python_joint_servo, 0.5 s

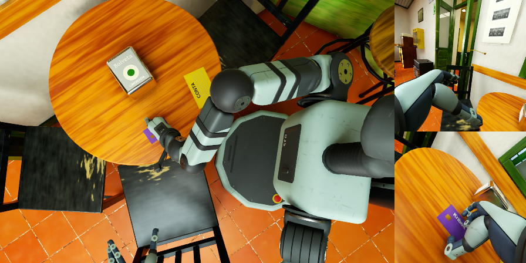R joints 122 -19 47 91 68 -4 53, 508 -12 762, 7 0 -100, 78 -63 5, 34, tips 13 7 93, 13 71 93, 5 37 62, -9 34 56. L joints 153 89 65 129 49 3 -3, 471 257 1057, 42 -76 -49, -91 -38 -18, 81, tips 13 10 103, 18 -89 104, 3 -89 105, -11 -90 102. Torso joints 573. Camera 363 55 1709, 1 -9 -100, -99 -17 0
right.servo_j([2.121, -0.327, 0.813, 1.591, 1.193, -0.068, 0.917])
right.gripper.move(0.034)
right.move_thumb(0.013, 0.007, 0.093)
right.move_index(0.013, 0.071, 0.093)
right.move_middle(0.005, 0.037, 0.062)
right.move_ring(-0.009, 0.034, 0.056)
left.servo_j([2.662, 1.561, 1.130, 2.259, 0.860, 0.048, -0.050])
left.gripper.move(0.081)
left.move_thumb(0.013, 0.010, 0.103)
left.move_index(0.018, -0.089, 0.104)
left.move_middle(0.003, -0.089, 0.105)
left.move_ring(-0.011, -0.090, 0.102)
torso.move(0.573)

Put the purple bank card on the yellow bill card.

right.servo_j([2.105, -0.256, 0.816, 1.581, 1.129, -0.094, 0.854])
right.gripper.move(0.033)
right.move_thumb(0.013, 0.008, 0.093)
left.servo_j([2.660, 1.559, 1.128, 2.256, 0.857, 0.048, -0.052])
